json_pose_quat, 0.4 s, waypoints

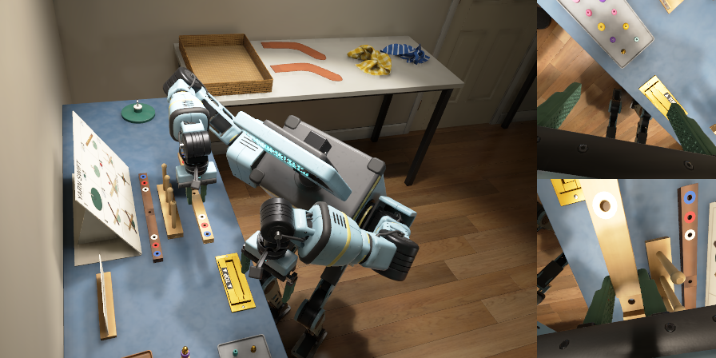R 384 -255 155, -1 1 -100, 83 -56 -1, 30. L 556 131 265, 0 0 -100, 0 -100 0, 110. Base. Camera 1132 450 1147, -64 -40 -65, -60 79 12
{"right": {"position": [0.384, -0.255, 0.155], "rotation": [0.006, -0.882, -0.471, 0.000], "gripper": 0.030}, "left": {"position": [0.556, 0.131, 0.265], "rotation": [0.000, 1.000, 0.000, 0.000], "gripper": 0.110}, "base": [0.000, 0.000, 0.000]}

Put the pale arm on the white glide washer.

{"right": {"position": [0.341, -0.374, 0.219], "rotation": [0.004, -0.884, -0.468, 0.004], "gripper": 0.000}, "base": [-0.001, -0.002, 0.000]}
